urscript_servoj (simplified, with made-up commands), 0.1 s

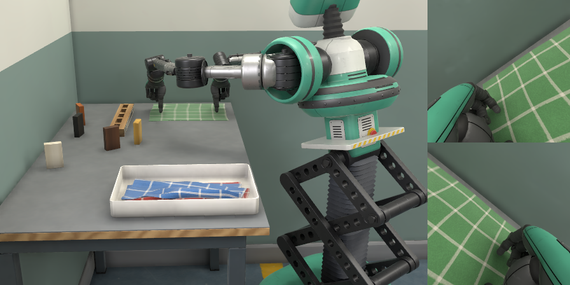R joints 98 -1 -91 70 50 -97 104, 598 63 821, -1 0 -100, 82 -58 -1, 30, tips 15 15 124, 15 78 125, 6 44 74, -10 40 66, -21 39 60. L joints 99 38 -90 56 98 -50 -17, 728 243 821, 0 0 -100, -86 51 0, 30, tips 15 -16 125, 15 -78 125, 6 -43 74, -10 -40 66, -22 -39 60. Torso joints 157. Base. Camera -937 1283 1352, 74 -58 -33, -62 -79 0
right: servoj([1.7183, -0.0114, -1.5897, 1.2156, 0.8778, -1.6981, 1.8199])
right: rq_move(174)
right: set_thumb([0.015, 0.015, 0.124])
right: set_index([0.015, 0.078, 0.125])
right: set_middle([0.006, 0.044, 0.074])
right: set_ring([-0.010, 0.040, 0.066])
right: set_little([-0.021, 0.039, 0.060])
left: servoj([1.7270, 0.6719, -1.5634, 0.9790, 1.7164, -0.8716, -0.2913])
left: rq_move(176)
left: set_thumb([0.015, -0.016, 0.125])
left: set_index([0.015, -0.078, 0.125])
left: set_middle([0.006, -0.043, 0.074])
left: set_ring([-0.010, -0.040, 0.066])
left: set_little([-0.022, -0.039, 0.060])
set_torso([0.157])
set_base([0.000, 0.000, 0.0000])

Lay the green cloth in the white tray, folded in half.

right: servoj([1.7087, -0.0149, -1.6112, 1.2098, 0.8738, -1.6785, 1.8350])
right: rq_move(175)
right: set_ring([-0.010, 0.041, 0.066])
left: servoj([1.7074, 0.6686, -1.5631, 0.9729, 1.7128, -0.8519, -0.2975])
left: set_thumb([0.015, -0.016, 0.124])
left: set_little([-0.021, -0.039, 0.060])
set_base([0.000, 0.000, -0.0001])
